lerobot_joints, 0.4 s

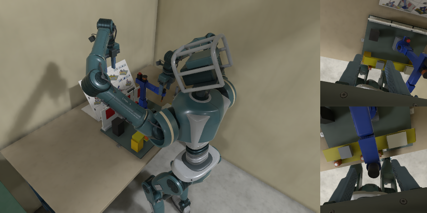R joints 128 23 -91 120 -58 83 81, 287 -24 345, 8 3 -100, 25 -97 -1, 64. L joints 142 36 -112 79 -52 109 54, 441 230 488, 0 0 -100, 25 -97 0, 44. Torso joints 414. Base. Camera -382 635 1029, 55 -52 -65, -63 -77 9
{"right_j1.pos": 128.2, "right_j2.pos": 22.5, "right_j3.pos": -91.5, "right_j4.pos": 120.1, "right_j5.pos": -57.5, "right_j6.pos": 83.3, "right_j7.pos": 81.3, "right_grip.pos": 58, "left_j1.pos": 141.9, "left_j2.pos": 36.4, "left_j3.pos": -112.4, "left_j4.pos": 78.6, "left_j5.pos": -52.2, "left_j6.pos": 108.8, "left_j7.pos": 54.4, "left_grip.pos": 40, "t1.pos": 413.7, "forward.pos": 0.0, "left.pos": 0.0, "turn_left.pos": 0.0}

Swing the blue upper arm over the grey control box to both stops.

{"right_j1.pos": 128.8, "right_j2.pos": 20.2, "right_j3.pos": -89.5, "right_j4.pos": 107.7, "right_j5.pos": -52.7, "right_j6.pos": 91.5, "right_j7.pos": 73.9, "right_grip.pos": 58, "left_j1.pos": 141.8, "left_j2.pos": 36.4, "left_j3.pos": -112.4, "left_j4.pos": 78.5, "left_j5.pos": -52.2, "left_j6.pos": 108.8, "left_j7.pos": 54.3, "left_grip.pos": 40, "t1.pos": 413.7, "forward.pos": 0.0, "left.pos": 0.1, "turn_left.pos": 0.0}
